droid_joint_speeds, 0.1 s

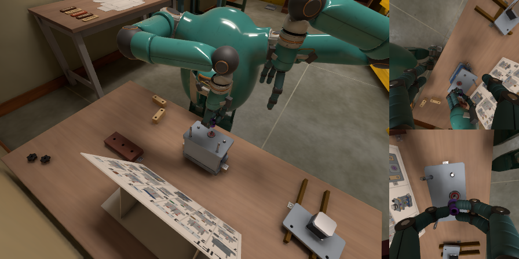R joints 108 24 -69 90 -81 95 107, 386 84 199, 0 -1 -100, -95 30 0, 8, tips 0 -15 129, 12 10 131, -12 9 131. L joints 109 82 -57 122 -56 105 84, 318 224 332, 0 0 -100, 98 21 0, 107, tips 0 63 145, 12 -62 146, -12 -62 146. Torso joints 474. Base. Camera 845 155 682, -63 -19 -75, -34 94 6

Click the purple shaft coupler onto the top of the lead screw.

[-0.07, -0.08, -0.07, -0.03, -0.08, -0.07, -0.10, 1.00, 0.000, 0.000, 0.000, 0.000, 0.000, 0.000, 0.000, 0.000, 0.000, -0.01, 0.03, 0.00, 0.01, 0.00, 0.00, -0.02, 0.15, 0.000, 0.000, 0.000, 0.000, 0.000, 0.000, 0.000, 0.000, 0.000, 0.000, 0.000, 0.000, 0.00]
